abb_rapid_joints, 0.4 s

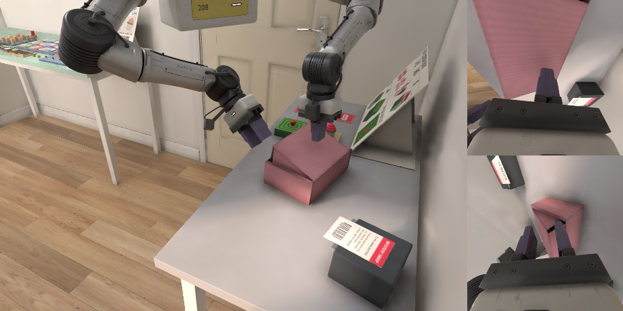R joints 73 41 -112 119 6 -61 4, 498 -124 944, 73 22 -65, -62 -18 -76, 34. L joints 84 13 -111 81 79 -65 -1, 564 20 943, 13 0 -99, 95 28 13, 0. Torso joints 511. Base. Camera 1073 -552 1352, -72 44 -54, 52 85 0
T_ROB_R: MoveAbsJ [72.8,40.7,-112.0,118.8,6.4,-61.2,4.4], vmax, fine, tool0;
T_ROB_R: g_MoveTo 34.5;
T_ROB_L: MoveAbsJ [84.1,13.2,-110.6,81.4,79.5,-65.1,-0.5], vmax, fine, tool0;
T_ROB_L: g_MoveTo 0.0;
Set_torso [511.4];
Set_base [0.0,0.0,0.0];

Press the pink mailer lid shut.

T_ROB_R: MoveAbsJ [70.9,41.0,-109.1,106.1,-4.2,-49.3,7.7], vmax, fine, tool0;
T_ROB_L: MoveAbsJ [82.5,11.2,-113.9,85.2,76.2,-65.2,6.5], vmax, fine, tool0;
T_ROB_L: g_MoveTo 0.2;
Set_base [0.0,-0.1,0.0];
